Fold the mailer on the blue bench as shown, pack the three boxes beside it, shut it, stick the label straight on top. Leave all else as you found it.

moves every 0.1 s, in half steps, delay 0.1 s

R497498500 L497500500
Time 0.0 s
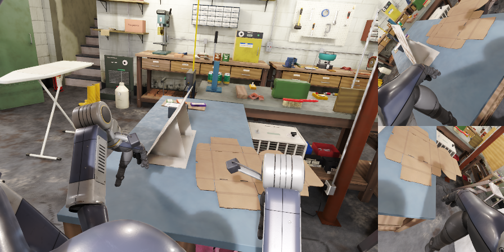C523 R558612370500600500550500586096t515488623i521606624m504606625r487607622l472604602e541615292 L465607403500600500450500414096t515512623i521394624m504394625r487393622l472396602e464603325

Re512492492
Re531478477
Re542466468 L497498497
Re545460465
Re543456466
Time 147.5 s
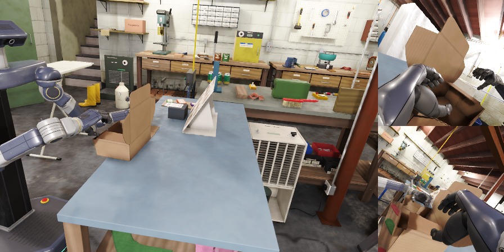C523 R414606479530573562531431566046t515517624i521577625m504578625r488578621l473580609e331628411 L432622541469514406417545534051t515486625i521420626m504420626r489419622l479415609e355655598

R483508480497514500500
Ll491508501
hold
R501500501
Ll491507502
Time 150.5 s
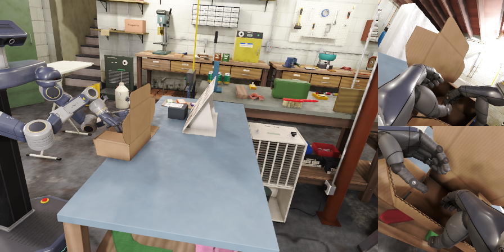C523 R419638525505600500598495480076t514501624i521592625m504592625r488592621l472594607e365608458 L432622541469514406417545534051t515486625i521420626m504420626r489418622l479415608e355655598

R504526498t501502501
R501526499499500501500
hold
Rt501504501
hold
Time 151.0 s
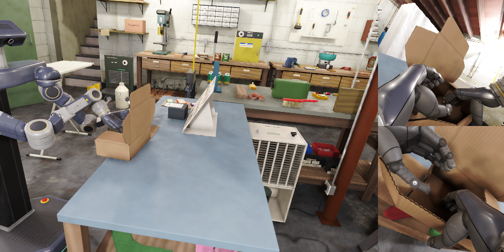C523 R419640526500600502598500478077t515500624i521592625m504592625r488592621l472594607e365609460 L432622541469514406417545534051t515487625i521420626m504420626r489418622l479415608e355655598

hold
Rt501504500
L501516496501502511500t501507500i500494500m500494500r499495500l492502502
L504510496502502518500t501508499l493501502
L507504495504500528500t501508499l494501501
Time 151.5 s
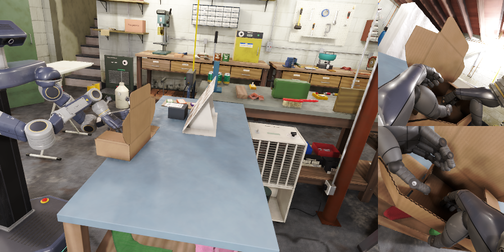C523 R419640526500600502598501478075t515502624i521592625m504592625r488592621l472594607e365609460 L432622541468514406417544535057t515490625i521417626m504417626r489415622l479413608e355655598

L508496497505498534500t500503500i500498500l494504502
L508490500506498535500t500500501
Rt501502501 L508490500506500532500t499498501l493502501
L504494498504500522500l493502501
Rm499502501 L501498499502500513500t500499500l493501500
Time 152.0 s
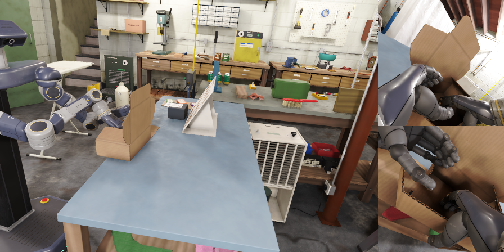C523 R420641526501600501598500478073t515503625i521592625m504590624r488592621l472594607e365609460 L434618540466511407409521536064t515493625i521414626m504414626r488413622l477413609e357652602

Rt501500500m499503501 Ll493500500
Rm499503502
Rt500499500
Rt500499500m500504502 Lt500497500i500504500m500504500r500505500l495504501
Rt500499500 L507504501500500500500l496504501
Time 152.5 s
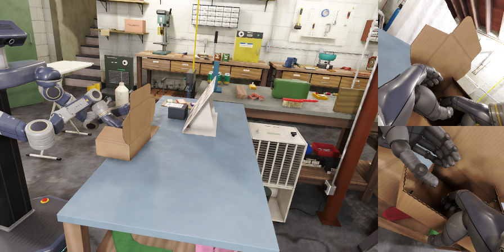C523 R420641526501600501598499478073t515503625i521592625m504590625r488592621l472594607e365609460 L434618541466510407409519536063t515493625i521414626m504414626r488413622l476412608e357651602

L514504502498500496500t500497500l497503501
Rm500505502 L525502499497500489500t500500499i500501500m500501500
Rt500499500 L537500495498500485500t500493499i500504499m500503499e528482496
L545500492496500483500t501485498i500508499m500505499e536478492
Rm499505501 L546504490496500483500t500499500i500499500m500500499l496499500e537480485
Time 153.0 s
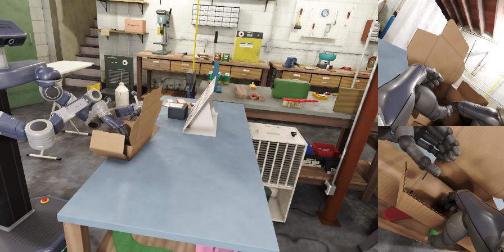C523 R420641526502600501598498478075t515502625i521592625m504590625r488592621l472594607e365609460 L440617540466512407411529536052t515487624i521420625m504419625r488418622l477416609e361649601

Rm499506501 L538506491498500487500i500497500m500498500l495499500e530484484
L526504491498500493500l494500500e519488488
Rt500501499 Ll494501500e508494494
Rm500507501 Ll494502500
L501504499500498500500
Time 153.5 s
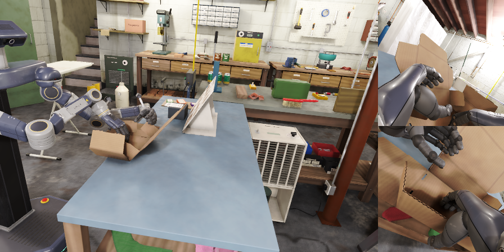C523 R420641526502600501598498478075t515502624i521592625m504590625r488592621l472594607e365609460 L447617539467513406415538535054t515488624i521419625m504418625r488418622l474414608e368645598

Ll495503501
Rm500507501 Ll496503501
Rt500500501 Ll496504501
Rm500508501 L496498502503504497500l496504501
Rt501500501 L491488508508508491500
L487480515513512482500l496504501
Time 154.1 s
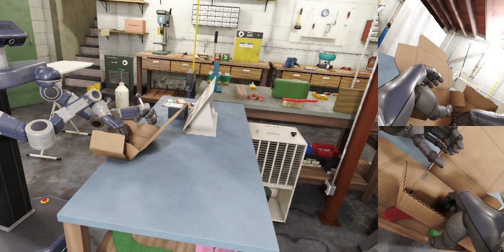C523 R420641526502600500598498478075t515501624i521592625m504591625r488592621l472594607e365609460 L446616539467515407416540536054t515488624i521418625m504418625r488418622l471415609e369644598

Rt501501500 L484476521514514475500l499502501
Rm500508501 L482480524516516474500l503499500
Rm500509501 L480488525517516472500l504498500
L480494525517516472500l504498499
L480500525517516472500
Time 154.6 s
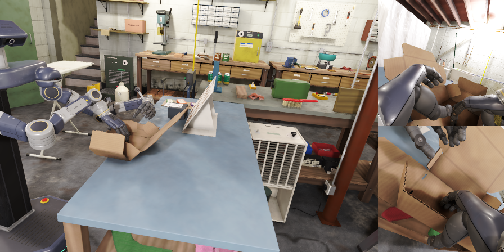C523 R420641526502600500598498478075t515502624i521592625m504591625r488592621l472594607e365609460 L441612545461535415432551552054t515488624i521418625m504418625r488418622l471417610e373636602

L480504528517516472500
L479510530517516472500
Rm500510501 L479512530517516472500
L480516528517516472500e502476518
L479518530517518472500
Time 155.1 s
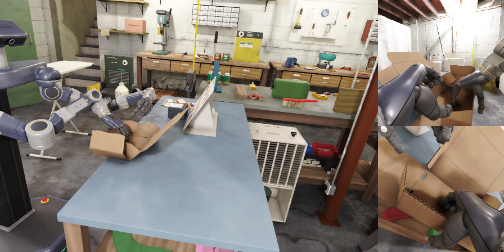C523 R420641526502600500598498478075t515502624i521592625m504591625r488592621l472594607e365609460 L436615554462559428456557570054t515488624i521418625m504418625r488418622l473416609e376629606

L479520532517516472500
L481524531517516472500
L479526530517516472500
Rm501510501 L480528528517516472500
L482530527517516472500e488494519
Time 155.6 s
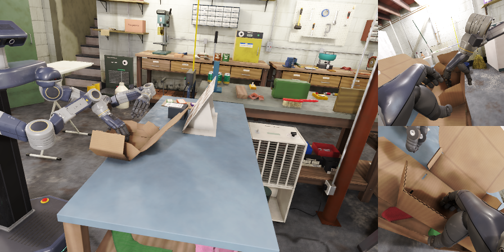C523 R420641526502600500598498478075t515502624i521592625m504591625r488592621l472594607e365609460 L430622563471578445484553583054t515488624i521418625m504418625r488418622l473416609e374626610

Rm501511501 L486530525517516472500e485484529
L487532523517516472500e481480534
L490536518516516474500e483488525
L494536510513514477500e486492519
L503526481509510484500e495490509
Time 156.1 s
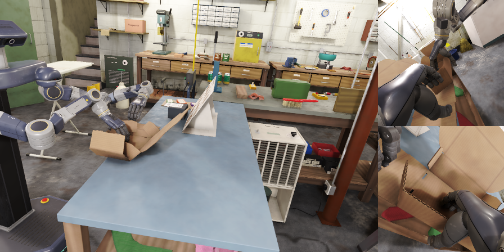C523 R420641526502600500597498478076t515502624i521592625m504593625r488592621l472594607e365609460 L427631571487591461510540591054t515488624i521418625m504418625r488418622l473416609e370623617

L513512450505506491500e509494492
Rm500509502 L515504435e519500482
L511502437
Rm500508502 L507500442
L501500442
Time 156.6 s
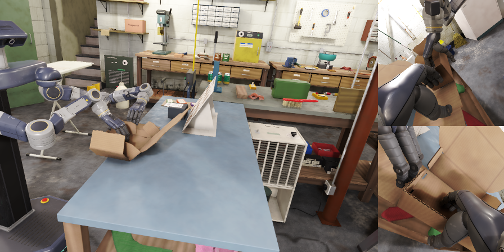C523 R420641526502600500597498478076t515502624i521592625m504593625r488592621l472594607e365609460 L429635560493594466518534592054t515488624i521418625m504418625r488418622l473416609e372622615

Rt500501501 L487500445
L475500450
L473500465i500499500e488512505
Rt500499500i500499500m500507500l500499501 L476500482i500499501
Rt500504500i500497500m500501500r500495500l501495502 L487500494
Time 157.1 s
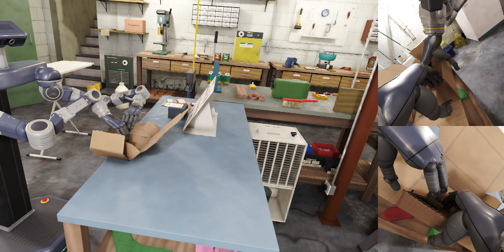C523 R420641526502600500597498478075t515502625i521592625m504593626r488592621l472594607e365609460 L425635546493594466518534592054t515488624i521419625m504418625r488418622l473416609e372625613

Rt500506500i500496501m500499500 Li501498501
L501500501
Ri500498500 L507500507
Rt500504500i500496500m500497501r500497500l500497500 L521500521
Rm500497500 L532500539
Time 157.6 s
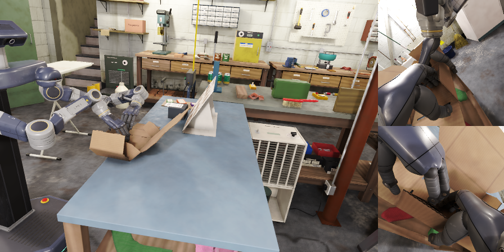C523 R420641526503600500597498478068t515507625i521589626m504591625r488587621l473589609e365609460 L425635546493594466517535592055t515488624i521417626m504418625r488418622l473416609e372626613

Rt500501500i500497500 L524500554i500501499
Rt500498500i500498500m500499501 L509500562
Rt500497500i500499500 L498500562
Rt500497500 L492498557e486488522
Rt500497500i500499500 L495498536
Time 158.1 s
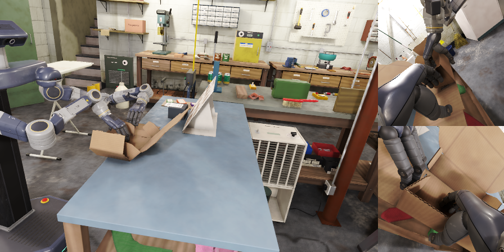C523 R420641526503600500597497478067t515507625i521588625m504590625r488585621l473586609e365609460 L429635561493594466517535592055t515488624i521418625m504418625r488418622l473416609e372623615

Ri500499500
Ri500499500
Ri500500501
L499500499
Rt500499500 Lt500498500i500502500m500501500r500502500l500502500
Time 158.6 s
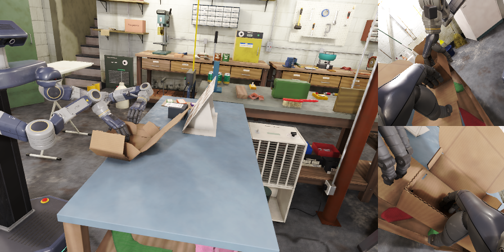C523 R420641526502600500597498478070t515504625i521588625m504590625r488585621l473586609e365609460 L429635566493594466518535592055t515488624i521418625m504418625r488418622l473416609e370621617

Ri500500499m500499500 L503498500503494500500t500496500
L510496501506486503500t500499500i500501500r500501500
L517494502509478505500t500495500i500502500m500501500r500501500
L520496502512470505500t499500500i500501500
L521498500512466505500t500496500i500502500
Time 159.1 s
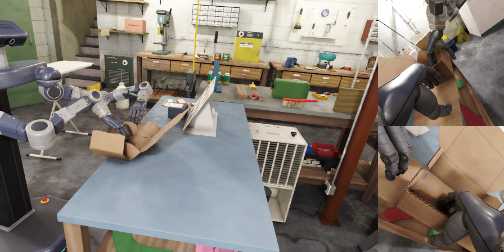C523 R420641526502600500597498478072t515503625i521588625m504591624r488585621l473586609e365609460 L431635566494595469508531595051t515485624i521420625m504419625r488419622l473418609e370621618

L523500502510466506500t500502500i500501500m500501500
L523500502510468506500
L524500500512468508500e498486509
L524500500512468508500e496484510
L523500502512468505500e499486507
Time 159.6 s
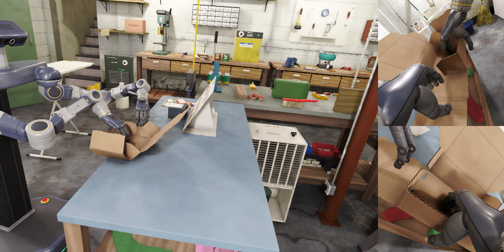C523 R420641526502600500597498478072t515503625i521589625m504591624r488585621l473586609e365609460 L438635567496598478475520595049t515485624i521421625m504420625r488420622l473418609e368619621

L523500502512466505500e502488504
L523500502510466506500e503486503
L523502502510468506500e506482503
L524502500512468508500
L524500500512468508500
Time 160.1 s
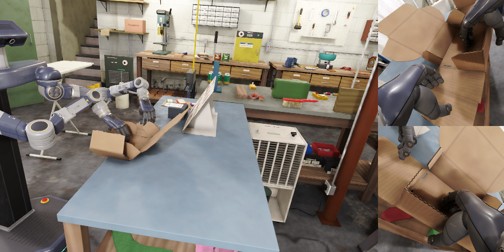C523 R420641526502600500597498478072t515503625i521589625m504591624r488585621l473586609e365609460 L444635568495599487446508584050t515486624i521421625m504420625r488420622l473418609e368615622

L524500500512468505500
L523500502512466505500
L524500503510466506500
L526500501512468508500
L524500500512468508500e520468486
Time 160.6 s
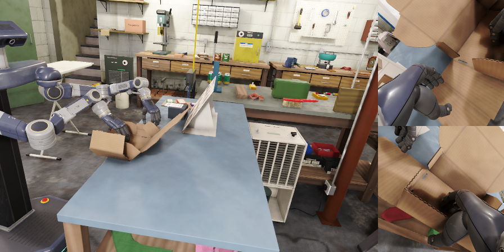C523 R420641526502600500597498478072t515503625i521589625m504591624r488585621l473586609e365609460 L451635569491599496422495562050t515486624i521421625m504420625r488420622l473418609e372609621

L524500500512468505500e516470488
L524500503512468505500e523472480
L523502502512468508500e525474474
L523502502510468506500e521476476
L516508501507478504500
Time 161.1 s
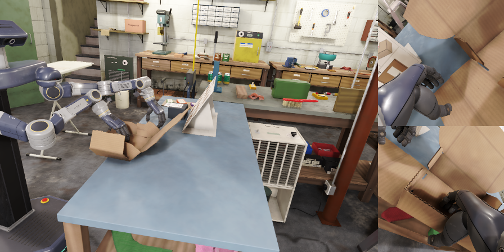C523 R420641526502600500597498478072t515503625i521589625m504591624r488585621l473586609e365609460 L458636570483599503407484534050t515486624i521421625m504420625r488420622l473418609e377601616

R496514496 L507516501506488503500
L500520500
R497512497 L493518499
L485510502500498500500
R497512495500496503500 L475508507500494500500
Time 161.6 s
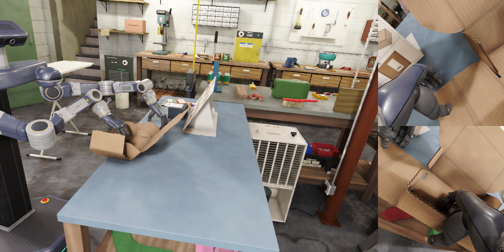C523 R420641526502600500598498478072t515503625i521589625m504591624r488585621l473586609e365609460 L460639571481598505404481522050t515486624i521421625m504420625r488420622l473418609e379601614

R495512493500490503500 L471508512501490501500
R495512490500488503500 L468506515500486503500
R497514492500488503500 L472500513500488503500
R498516493499490504500 L484490509502490504500m500502500
R497518495 L497482503
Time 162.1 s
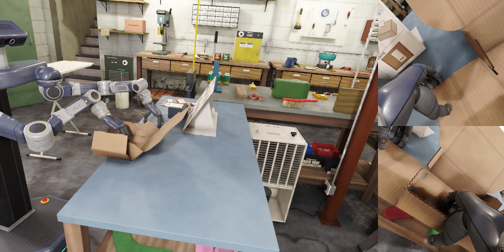C523 R420641525502600500599498485072t516503625i521588625m504591624r488585621l473586609e365610457 L454639573482598502403482513051t515486624i521420625m504419625r488420622l473418609e375602619

R497520495502498504500 L505478497m500504500
L505482497500500500500
Lm500500501
Lm500499500
hold
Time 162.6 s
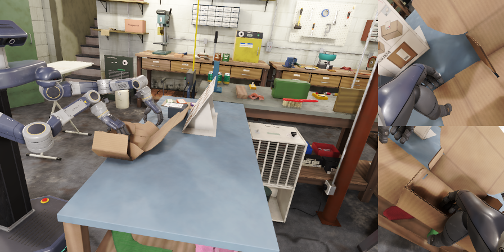C523 R420641525503600500599497487072t516503625i521588625m504590624r488585621l473586609e365610456 L454635574481598502403480511049t515486624i521421625m504421626r488420622l473418609e376599618

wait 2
L500494492492502500500t500506500i500494500m500494500r500494500l500494500
L501488484482502500500t500507500i500493500m500493500r500493500l500496501e496504504
L499484480473504497500
L499480475469506496500l500498500
L500480473466506496500
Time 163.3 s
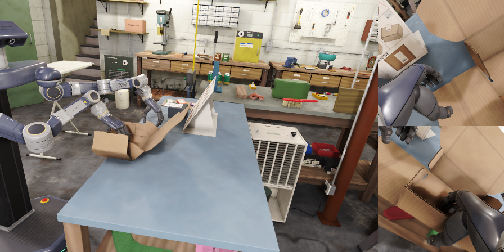C523 R420641525503600500599497487072t516503625i521588625m504590624r488585621l473586609e365610456 L454633570481598490403483515061t515492624i521415625m504415625r488414622l473413610e375601619

L500480473464506498500
L498480472464506498500
L498480472464506498500
L500482473464506498500
L500482473466506496500
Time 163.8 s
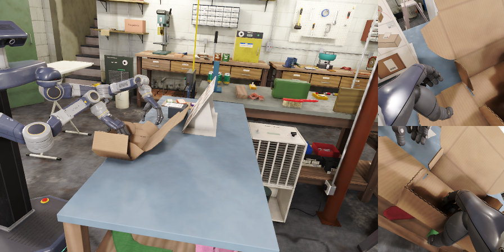C523 R420641525503600500599497487072t516503625i521588625m504590624r488585621l473586609e365610456 L454627562482590459404492525063t515493624i521414625m504414625r488413622l473411609e373610619

L498482472466506496500e495532493
L498480472464506498500e497530492
L501480472464506498500
L501482472464506498500
L500482473466506496500
